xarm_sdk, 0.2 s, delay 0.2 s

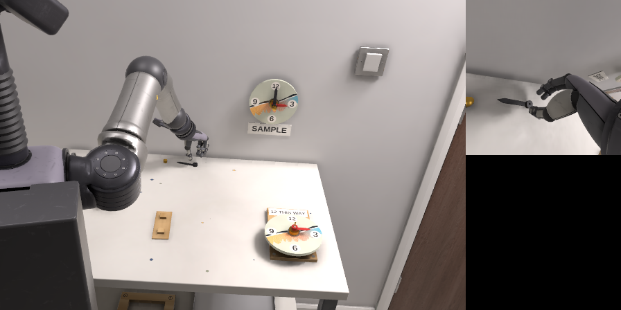R 573 -406 41, 0 1 -100, 53 -85 -1, 25, tips 13 20 105, 20 58 105, 5 58 105, -9 34 55. Base. Camera -627 -185 830, 81 -23 -54, -24 -97 6
arm.set_servo_cartesian([573.3, -406.2, 40.7, -179.7, 0.0, 31.9])
arm.set_gripper_position(263)
arm.move_thumb(13.1, 20.4, 104.7)
arm.move_index(19.9, 57.9, 105.2)
arm.move_middle(4.9, 58.0, 105.1)
arm.move_ring(-8.6, 33.6, 55.0)
base.move(0.0, 0.0, 0.0)

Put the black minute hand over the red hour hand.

arm.set_servo_cartesian([571.2, -406.7, 38.8, -179.7, 0.0, 31.9])
arm.set_gripper_position(261)
arm.move_thumb(13.1, 20.1, 104.7)
arm.move_index(19.9, 57.7, 105.1)
arm.move_middle(4.7, 58.4, 105.1)
arm.move_ring(-8.6, 33.5, 54.8)
